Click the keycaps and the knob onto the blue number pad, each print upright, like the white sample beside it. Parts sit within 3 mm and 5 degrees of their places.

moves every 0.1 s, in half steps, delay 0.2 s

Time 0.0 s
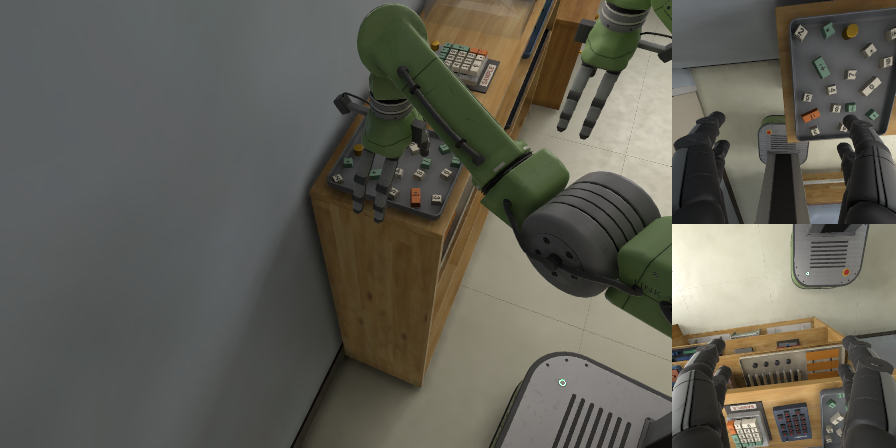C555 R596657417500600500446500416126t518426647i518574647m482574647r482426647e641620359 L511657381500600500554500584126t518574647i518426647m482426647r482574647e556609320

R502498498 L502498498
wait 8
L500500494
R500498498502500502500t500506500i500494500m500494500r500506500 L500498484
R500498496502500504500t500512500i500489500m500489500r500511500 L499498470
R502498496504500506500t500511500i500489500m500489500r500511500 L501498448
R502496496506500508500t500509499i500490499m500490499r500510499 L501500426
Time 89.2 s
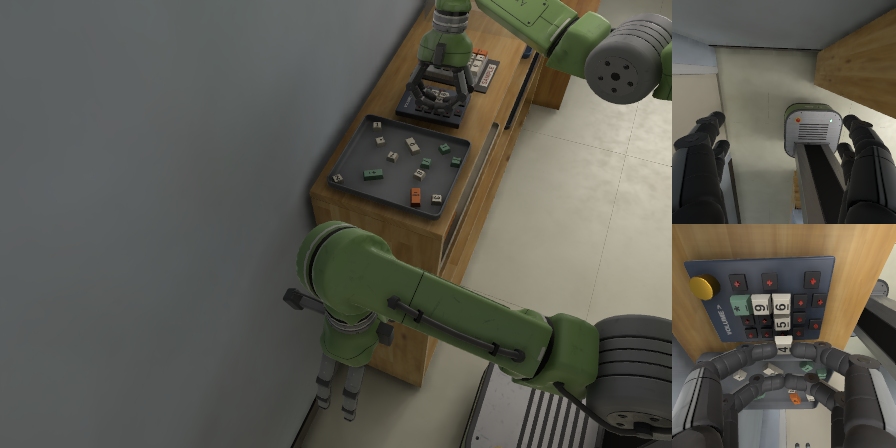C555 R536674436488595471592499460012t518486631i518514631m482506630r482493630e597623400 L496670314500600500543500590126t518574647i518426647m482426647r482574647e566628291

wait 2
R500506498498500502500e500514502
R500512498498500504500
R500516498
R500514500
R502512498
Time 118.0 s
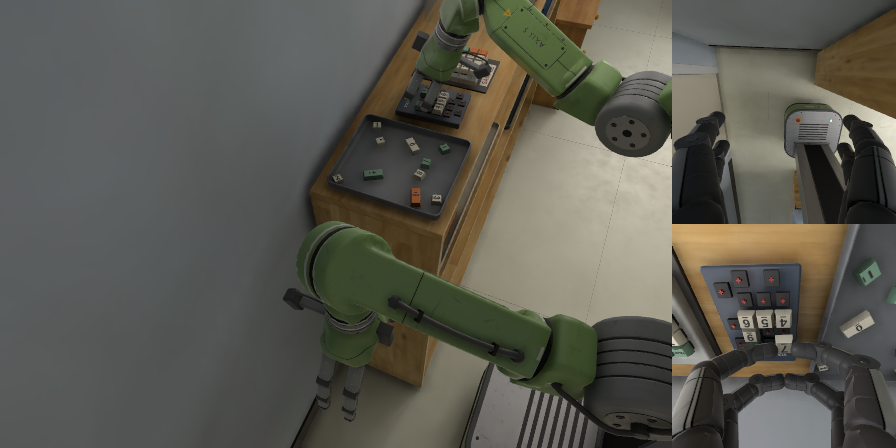C555 R528674445471595514460501408012t518487631i518515631m482507630r482493630e603641390 L496670314500600500543500590126t518574647i518426647m482426647r482574647e566629291

R502516502
R502514500
R502508498
hold
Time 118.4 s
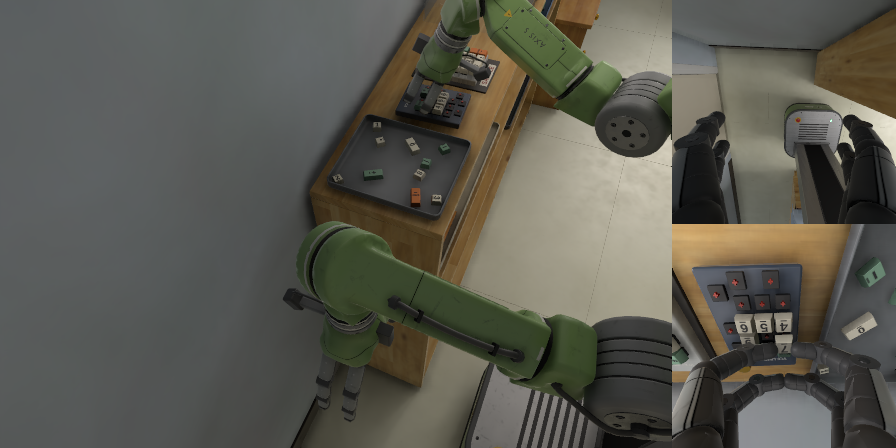C555 R528677445469594511460498408012t518487631i518515631m482507630r482493630e603642390 L496670314500600500543500590126t518574647i518426647m482426647r482574647e566629291

R500500498
hold
hold
R502498500
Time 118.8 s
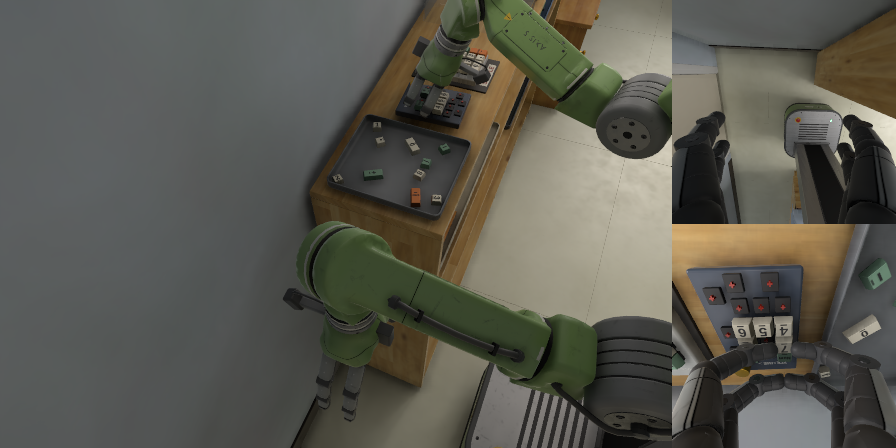C555 R528678445469594511460498408012t518487631i518515631m482507630r482493630e603642390 L496670314500600500543500590126t518574647i518426647m482426647r482574647e566629291

Rt500502499i500496498m500498499
Rt500501500i500498500m500499500r500501500
Rt500499500i500501500m500501500r500499500
Rt500498500i500502500r500498500
Rt500497500i500503500m500502500r500498500
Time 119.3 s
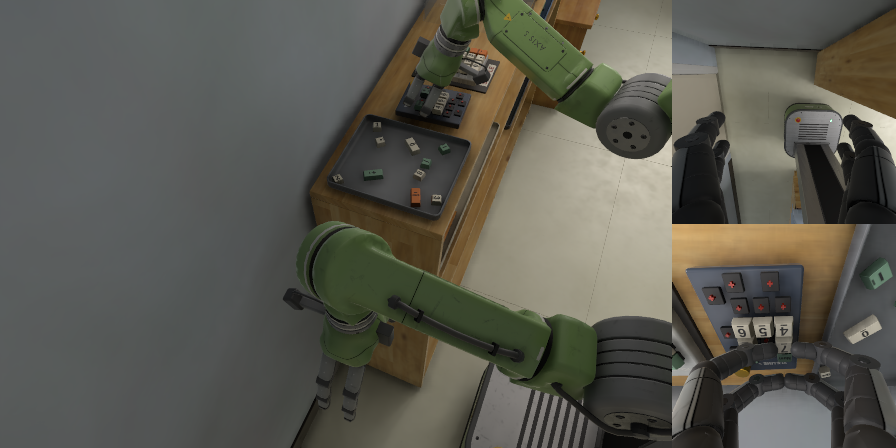C555 R528678445469594511460498408012t518487631i518515632m482507630r482493630e603642390 L496670314500600500543500590126t518574647i518426647m482426647r482574647e566629291

Rt500497500i500503500m500504500r500497500
Rm500508500r500493500
R502492500500500498500t500500499i500499499
R500486498502500496500
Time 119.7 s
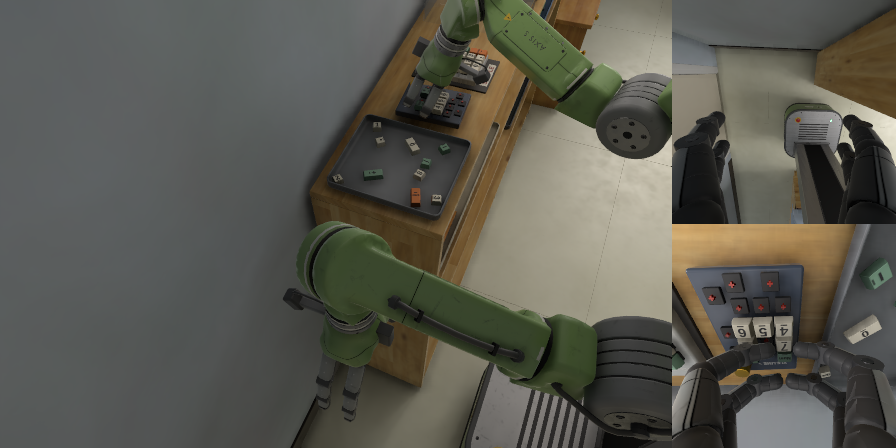C555 R528678445469594511460498408018t518484631i518518632m482510630r482490630e603642390 L496670314500600500543500590126t518574647i518426647m482426647r482574647e566629291

R500488498m500502501r500497501
hold
hold
Rt500503500i500497500m500497500r500503500
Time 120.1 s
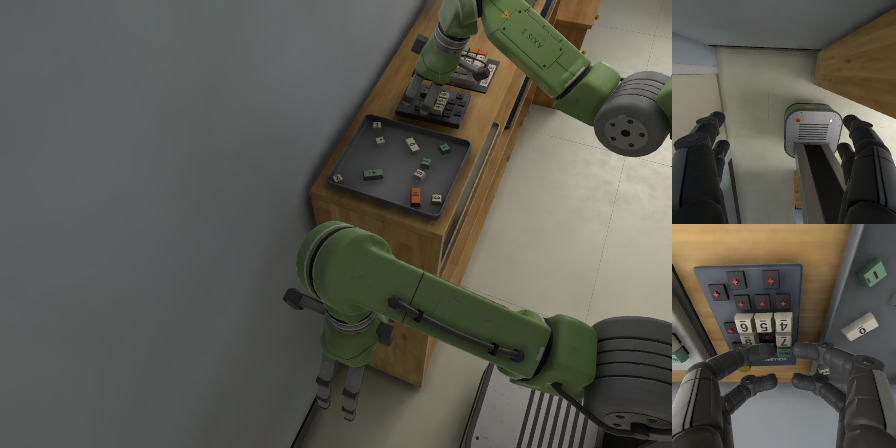C555 R528676445471595512460500408017t518484630i518517631m482516631r482484630e602641391 L496671314500600500543500590126t518574647i518426647m482426647r482574647e566629291

R500500498500500498500t500505500i500495500m500495500r500505500
R500502498i500495500m500495500r500505500
Rt500499500i500499499m500499499r500501499
Rt500501499i500496498m500496498r500503498
R502500500t500501500i500498500m500499500r500501500
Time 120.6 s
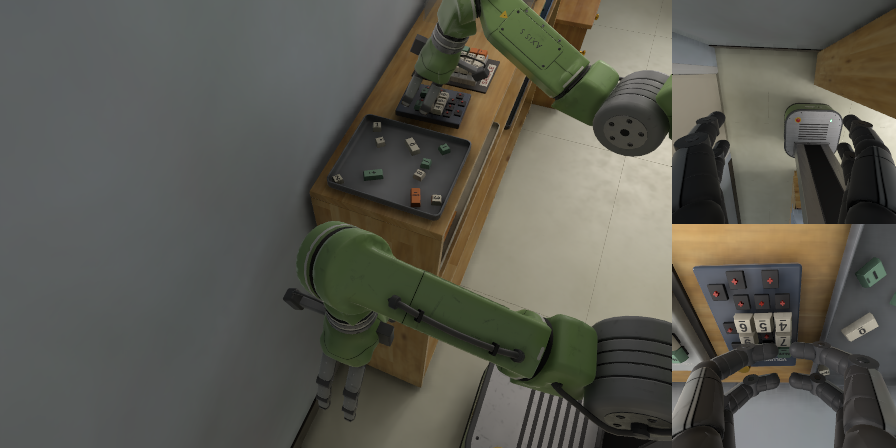C555 R528676445472595512460500408008t518488630i518513631m482512631r482488631e602641391 L496670314500600500543500590126t518574647i518426647m482426647r482574647e566629291

R502504498t500501500i500499500m500499500r500501500
R502508498t500502499i500496498m500496498r500504498
R500514498t500500501i500499500m500499500r500500501
R500522498t500501500i500497499m500497499r500502499
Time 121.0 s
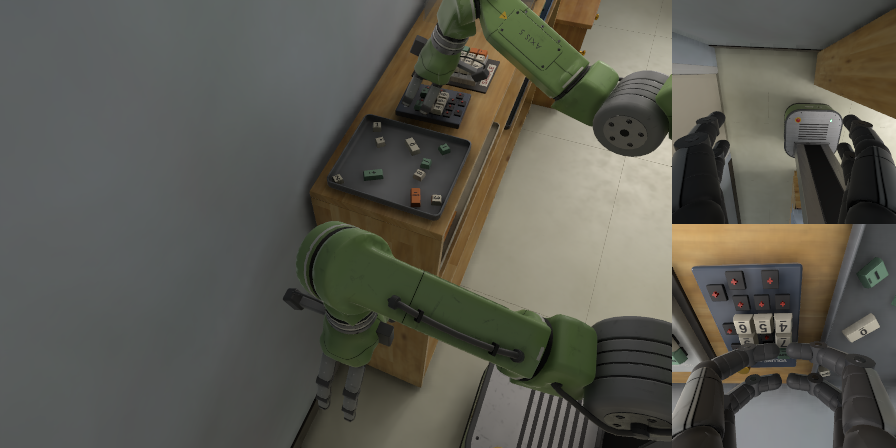C555 R528677445472595512460500408006t518489630i518510630m482510630r482490630e602641391 L496670314500600500543500590126t518574647i518426647m482426647r482574647e566629291

R502530498t500502500i500496499m500495498r500505498
R502538498t500503500i500495499m500494497r500507497
R504536498r500505497
hold
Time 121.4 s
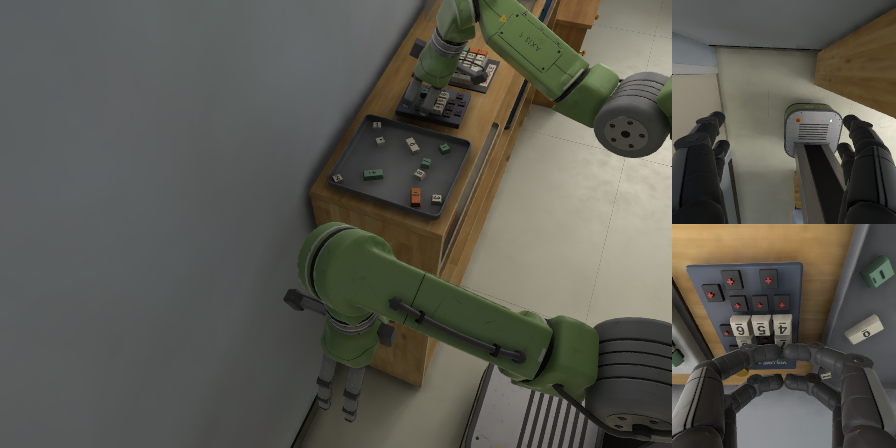C555 R527678445472595513460500408000t518491626i518507626m482506629r482493629e602642391 L496670313500600500543500590126t518574647i518426647m482426647r482574647e566629291

R506524500
R506512500
R506498500
R506488500
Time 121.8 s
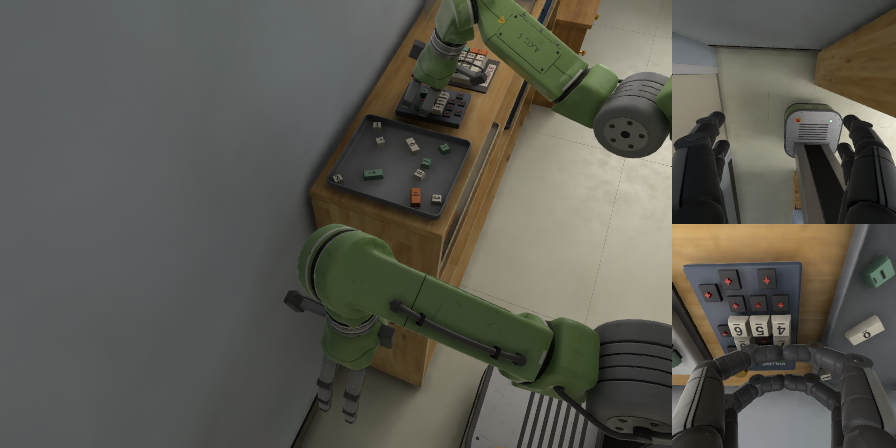C555 R527678445472595512460501408000t518493626i518506626m482506628r482494628e602641391 L496671313500600500543500590126t518574647i518426647m482426647r482574647e566630291

R504484500t500501501m500497499r500503499
R504484498t500498503i500505503m500504503r500496503
Rt500498502m500504502
R502496498i500504502
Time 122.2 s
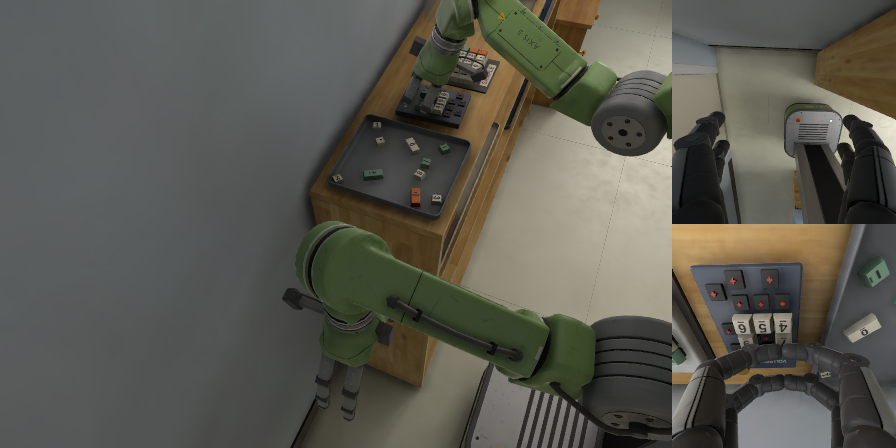C555 R528677445472595512460500408000t518492628i518505628m482506628r482494628e602641391 L495671314500600500543500590126t518574647i518426647m482426647r482574647e566630291

Rr500499500
hold
hold
hold
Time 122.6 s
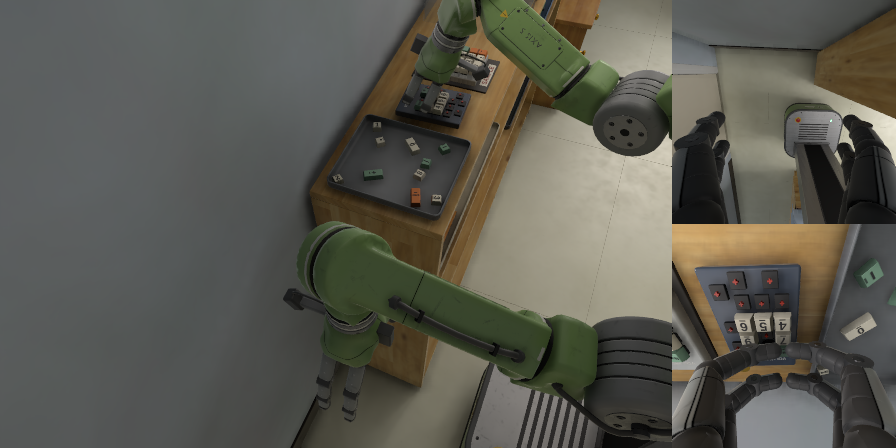C555 R528676445472595512460500408003t518490630i518510630m482510630r482490631e602641391 L496670314500600500543500590126t518574647i518426647m482426647r482574647e566629291

R494498494500508500500t500494500i500506500m500506500r500494500
R486496488500518500500t500493500
R472498481500534500500t500495500
R462500475500546500500
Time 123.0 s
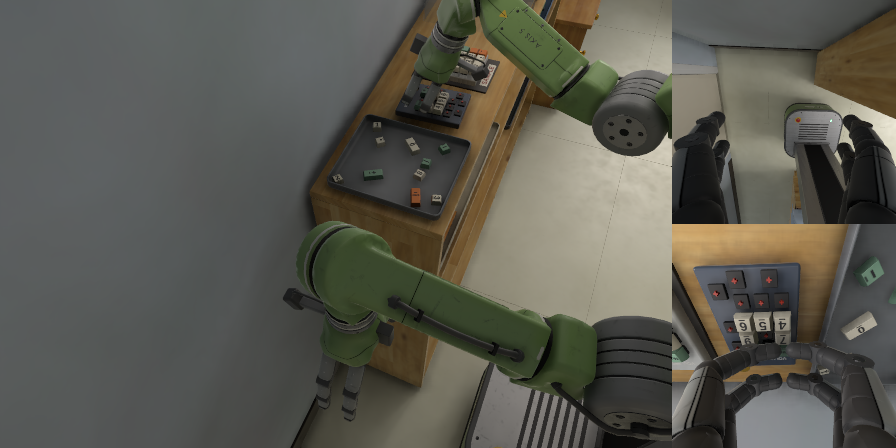C555 R527676445472595513458500409006t518489630i518511631m482511630r482489630e602641391 L496670314500600500543500590126t518574647i518426647m482426647r482574647e566629291

R453498471500554500500i500501500m500501500r500499500
R453498469500558500500
R453498467500558502500
R455500467500556502500
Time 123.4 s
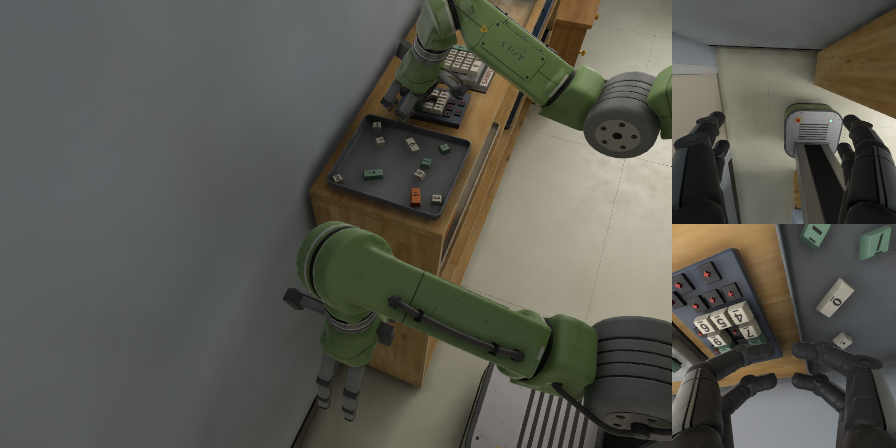C555 R520676440478595520433500426016t518484630i518516631m482516631r482484630e597641390 L496670314500600500543500590126t518574647i518426647m482426647r482574647e566629291

R459510469500552500500
R465520471500546500500
R476518478500534502500
R486512488500520502500
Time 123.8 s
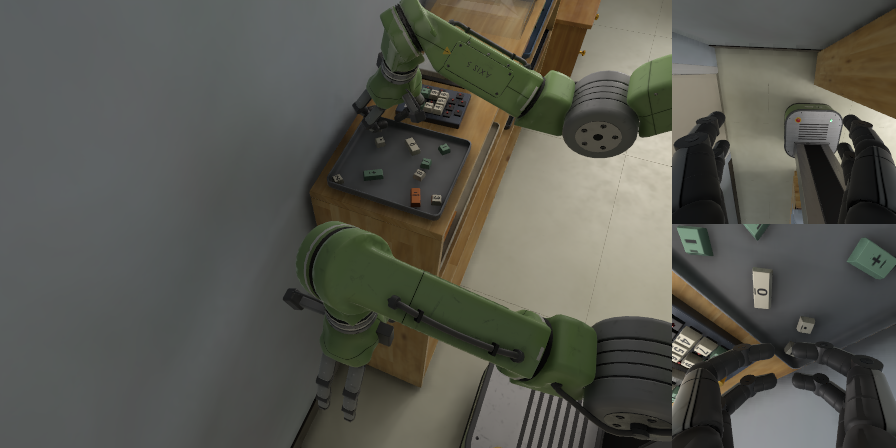C555 R510677433489595528407500463016t518484630i518516631m482516631r482484631e585638389 L496670314500600500543500590126t518574647i518426647m482426647r482574647e566629291

R496504496500510502500
R500502498
R502500498500500500500
hold
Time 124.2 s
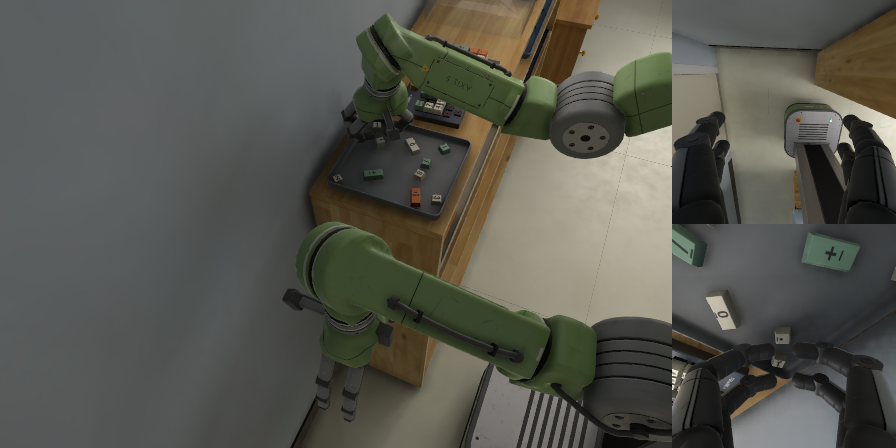C555 R507680431492595530403500476016t518484630i518516631m482516631r482484631e583638389 L496671314500600500543500590126t518574647i518426647m482426647r482574647e566629291

hold
hold
hold
R504508500
R504518500
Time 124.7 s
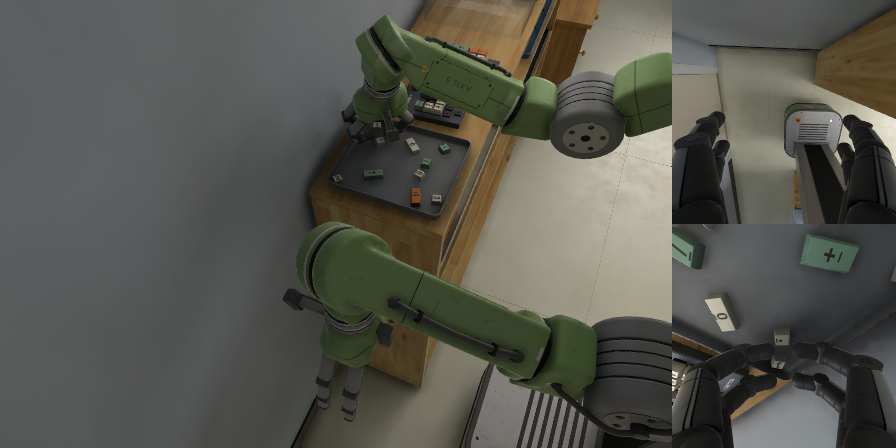C555 R507680431493595530403500476016t518484630i518516631m482516631r482484631e583638389 L496671314500600500543500590126t518574647i518426647m482426647r482574647e566629291

R504518500
R502508500
hold
hold
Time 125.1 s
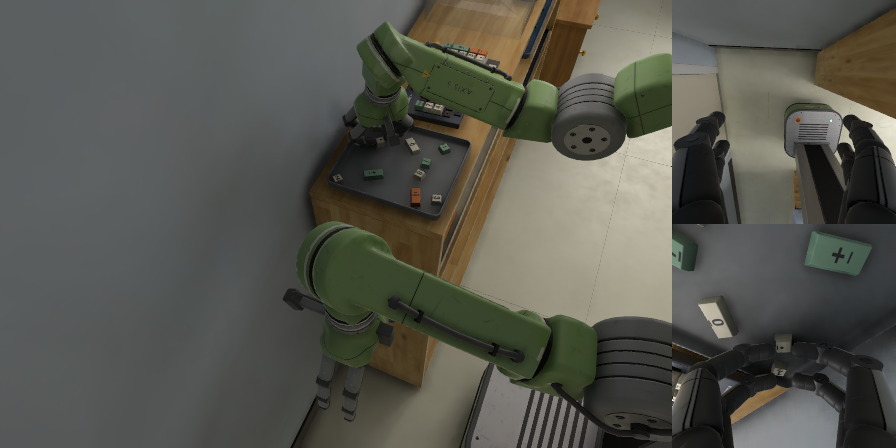C555 R507683431493595530403500476016t518484630i518516631m482516631r482484631e583639388 L496670314500600500543500590126t518574647i518426647m482426647r482574647e566629291

hold
Rt500505500i500495500m500495500r500505500
R502500498
Rt500505500i500495500m500495500r500505500
Rt500499500i500500499m500495500r500505500
Rm500495500r500505500
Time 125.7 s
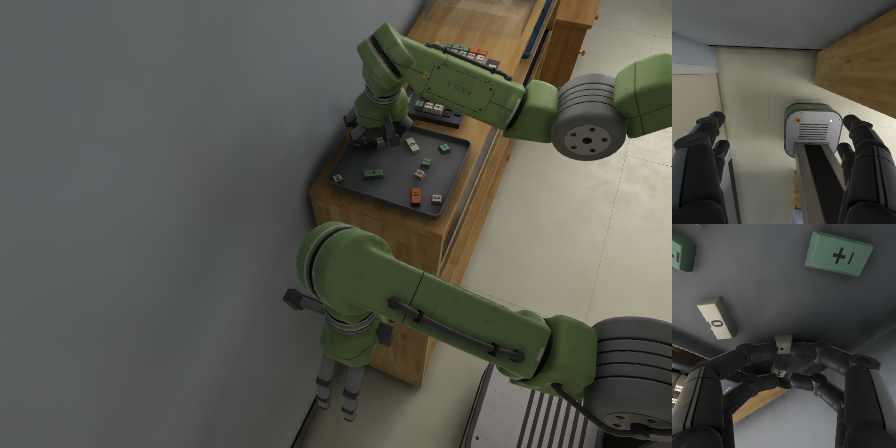C555 R507683431492595530403500476012t518486631i518514631m482512631r482488631e583639388 L496670314500600500543500590126t518574647i518426647m482426647r482574647e566629291

Rm500495500r500505500
Rt500501499i500499499m500499499r500501499
Rt500503499i500496499m500498498r500502498
R502496500
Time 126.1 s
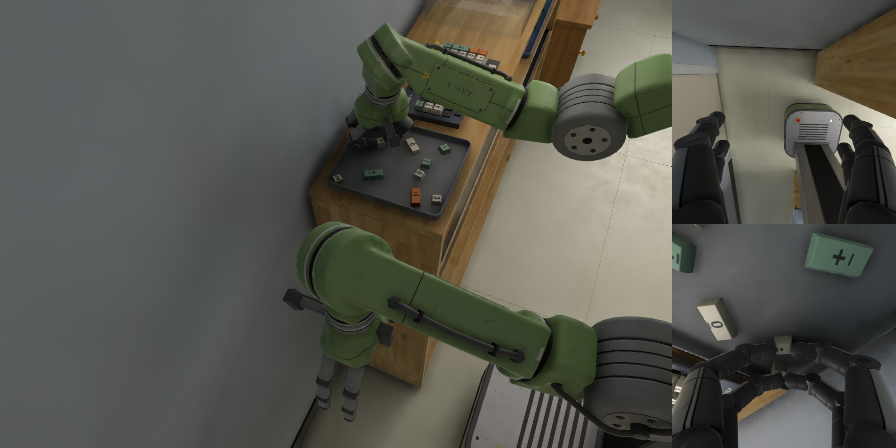C555 R507683431493595530403500476013t518485631i518514630m482507631r482493631e583639388 L496671314500600500543500590126t518574647i518426647m482426647r482574647e566629291

R502492500t500503499i500495499m500497499r500503499
R502492500t500504498i500495498
hold
hold
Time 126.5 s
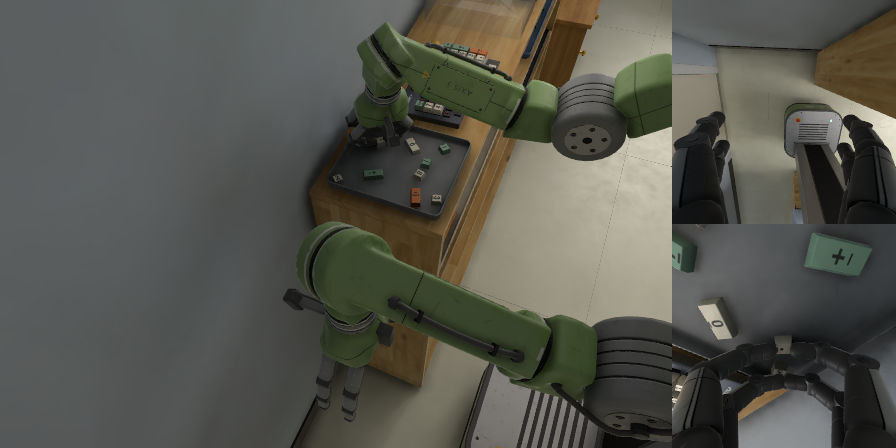C555 R507683431493595530403500476012t518486631i518514631m482507630r482493630e583639388 L496670314500600500543500590126t518574647i518426647m482426647r482574647e566629291

R514490506500504500500
R528482511500512500500
R548472521500520502500
R565464529500528502500
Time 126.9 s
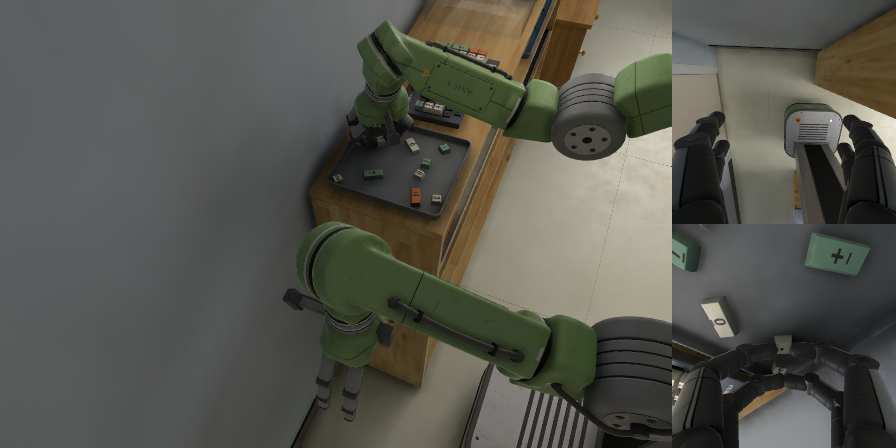C555 R509681431493595530402500478012t518486631i518514631m482507630r482494630e585639389 L496671314500600500543500590126t518574647i518426647m482426647r482574647e566629291

R577468533502532500500
R581478534502536498500
R581490534500536498500
R581494536500536500500
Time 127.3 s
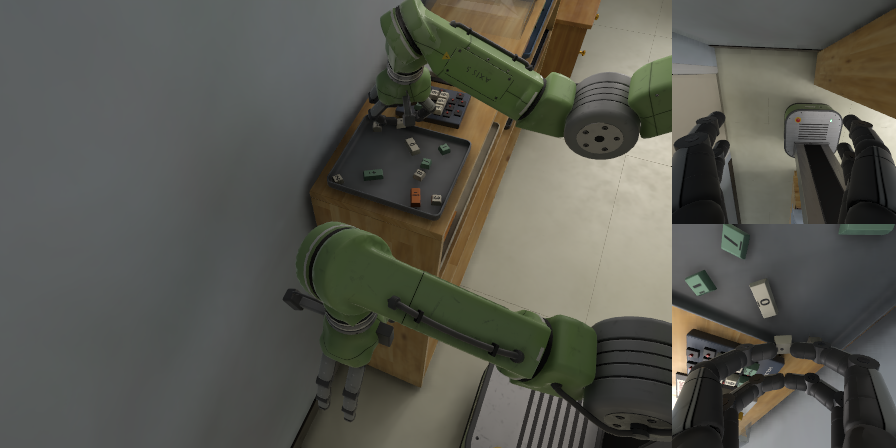C555 R520675437497595531400499495012t518486631i518514631m482507630r482494630e590639389 L496670314500600500543500590126t518574647i518426647m482426647r482574647e566629291

R581498536502534500500
R581500534502534500500
R575500531500532498500
R565498527500528498500
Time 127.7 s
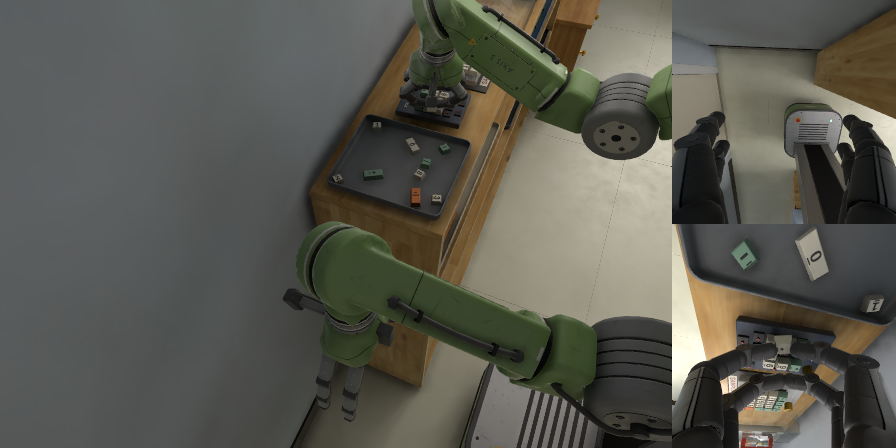C555 R539674445506595531403498523012t518486631i518514631m482507630r482494630e599641389 L496671314500600500543500590126t518574647i518426647m482426647r482574647e566629291

R546498517502522498500
R528498509502514500500
R514498506
hold
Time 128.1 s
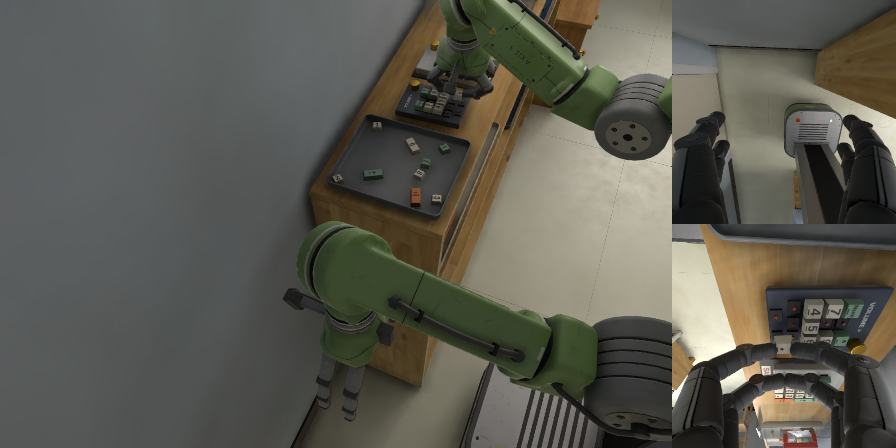C555 R550674450511595530408498539012t518486631i518514631m482507630r482494630e602641389 L496670314500600500543500590126t518574647i518426647m482426647r482574647e566629291

hold
hold
hold
hold
hold
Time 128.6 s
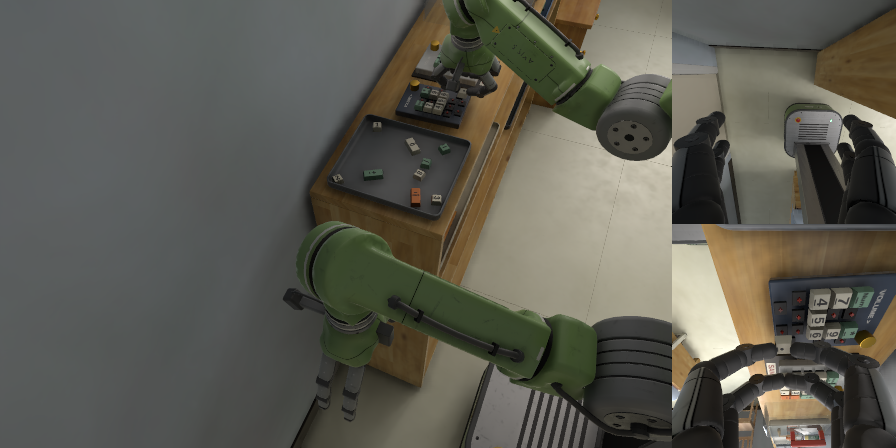C555 R552674451512595530409498542012t518486631i518514631m482507630r482494630e603641389 L496670314500600500543500590126t518574647i518426647m482426647r482574647e566629291

Rt500503499i500494497
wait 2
R504508498
R504516496500500502500
R504518498
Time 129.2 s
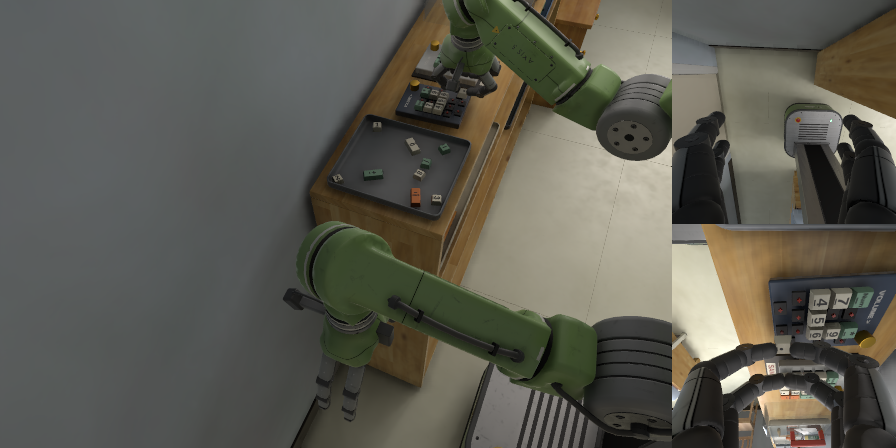C555 R552674451512595530409498542012t518486632i518514631m482507630r482494630e603642389 L496670314500600500543500590126t518574647i518426647m482426647r482574647e566629291

R502516498
R502510500
R502504500
hold
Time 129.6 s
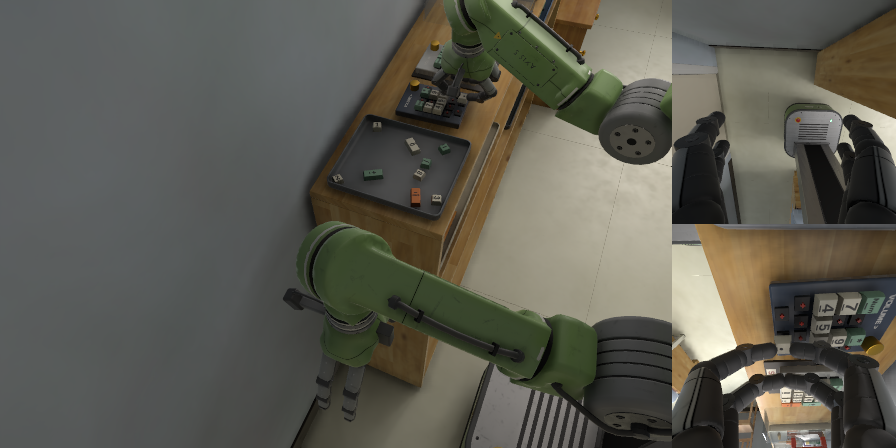C555 R552678450511595530409498542011t518486631i518514631m482507630r482494630e604643388 L496670314500600500543500590126t518574647i518426647m482426647r482574647e566629291

hold
R502500498t500502499i500497498m500499499r500501499
Rt500499500i500499500m500499500r500501500
Ri500501500m500501500r500499500
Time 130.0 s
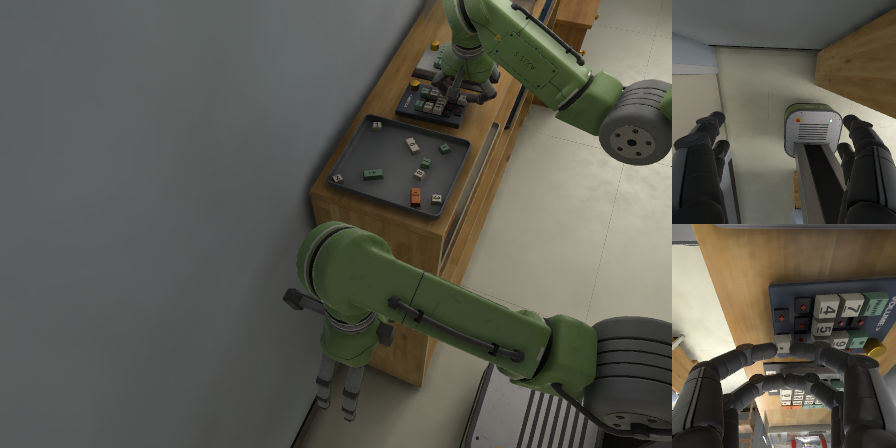C555 R552678450511595530409498542011t518486632i518513631m482507630r482494630e604643388 L496671314500600500543500590126t518574647i518426647m482426647r482574647e566629291

Rt500498500i500502500m500502500r500498500
R502500500t500497500i500503500m500503500r500497500
R500498500t500497500i500504500m500503500r500497500
R500490500498500498500m500506500r500494500
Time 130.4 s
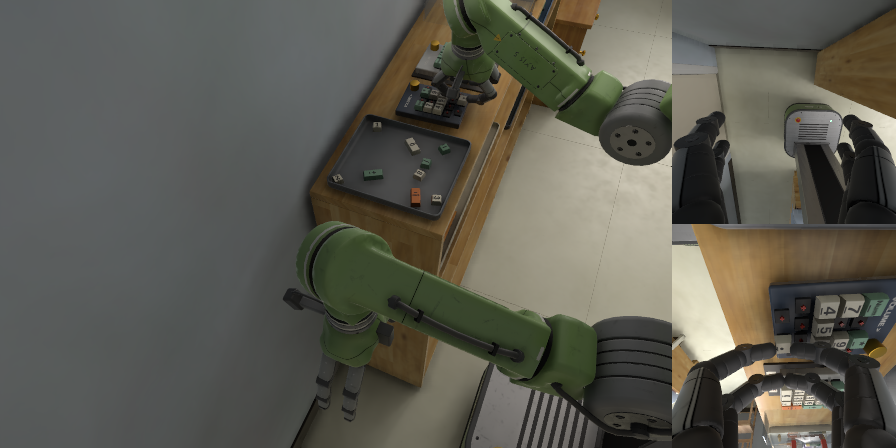C555 R552678450511595530409498542013t518485632i518514631m482508630r482492630e604643388 L496671314500600500543500590126t518574647i518426647m482426647r482574647e566629291

R500484500496500498500t500500499i500501500m500506500r500494500
R500488500496500498500t500501499i500499500m500505500r500495500
R502494500i500498500
Rt500501500
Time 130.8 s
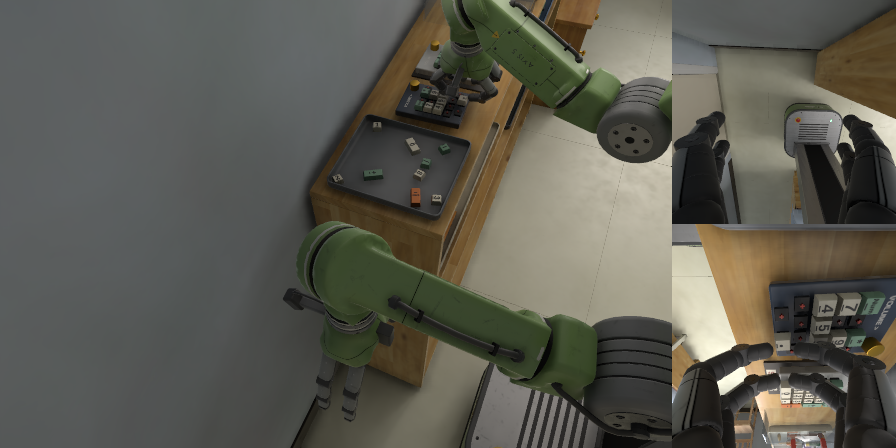C555 R552677450512595528409499542019t518482631i518518631m482513630r482487630e603642389 L496670314500600500543500590126t518574647i518426647m482426647r482574647e566629291

Rt500501500
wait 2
R502500498t500505500i500495500m500495500r500505500
R502502500502500500500
Rt500504500i500495500m500495500r500505500
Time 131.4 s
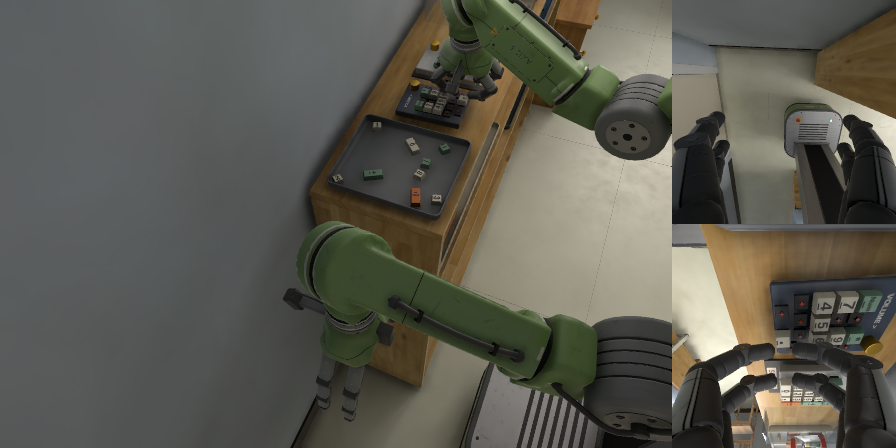C555 R552676451513595528409500542015t518484631i518516631m482516630r482484630e602642389 L496670314500600500543500590126t518574647i518426647m482426647r482574647e566629291

R502500500t500500499i500498499m500498499r500502499
Rt500502498i500495497m500495497r500505497
R504502500t500499500i500499500m500499500r500501500
R504504500t500501500i500497499m500497499r500502499
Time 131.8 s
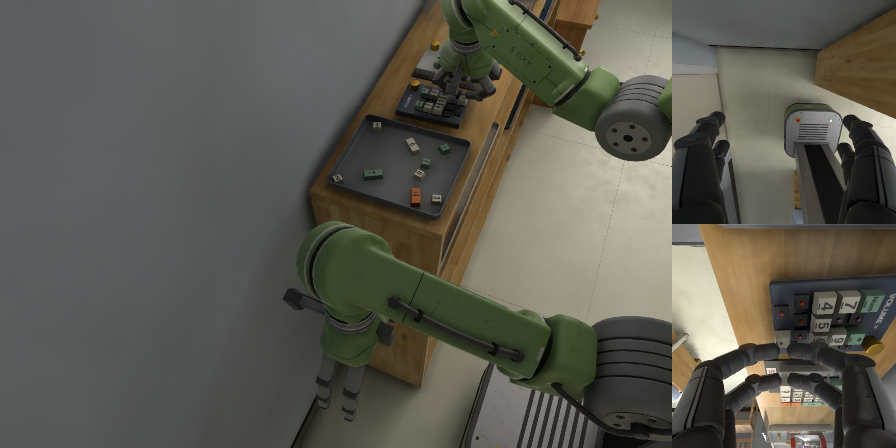C555 R552676451513595528409500542006t518488630i518511630m482510630r482490630e602642389 L496670314500600500543500590126t518574647i518426647m482426647r482574647e566629291

R502508498t500501502i500501502m500502502r500498502
R502514498t500501500i500499500m500499500r500501500
R504522500t500502499i500496498m500496498r500505498
R508532502t500502499m500494497
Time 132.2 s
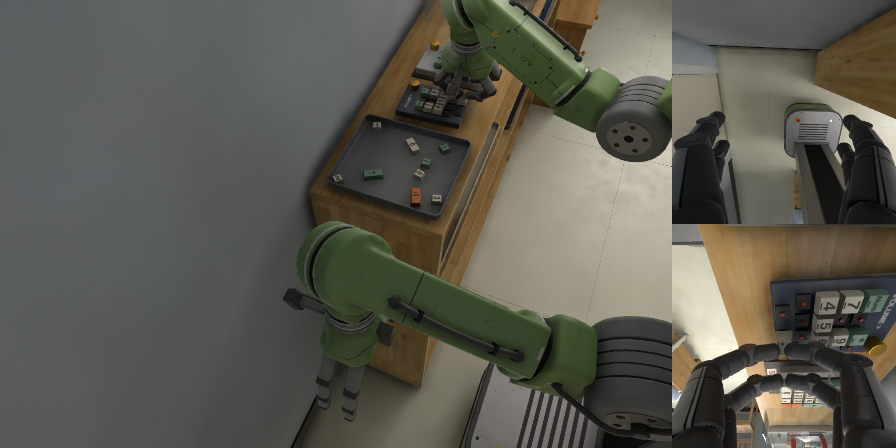C555 R552677451512595528409499542001t518491629i518508629m482509630r482491630e603642389 L496670314500600500543500590126t518574647i518426647m482426647r482574647e566629291

R508538500r500505498
R508536498t500502502i500496501m500496498r500504498
Rm500496498r500505498
R506524498
